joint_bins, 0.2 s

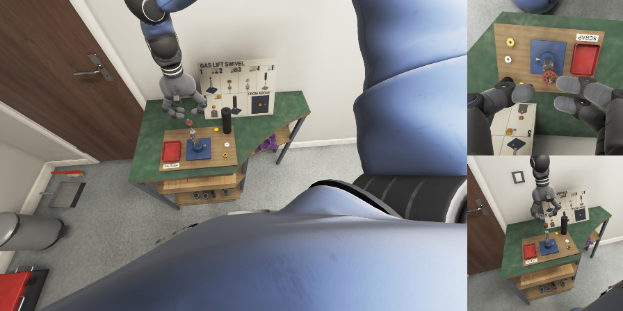R joints 114 17 -110 120 -68 14 111, 601 35 280, 0 0 -100, 17 99 0, 26, tips 0 -25 158, 15 24 160, -15 24 161. Torso joints 746. Base. Camera 120 -20 763, 46 -13 -88, -26 -96 0

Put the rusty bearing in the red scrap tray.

126 126 128 127 129 126 129 44 128 128 128 128 128 128 128 128 128 128 128 128 128
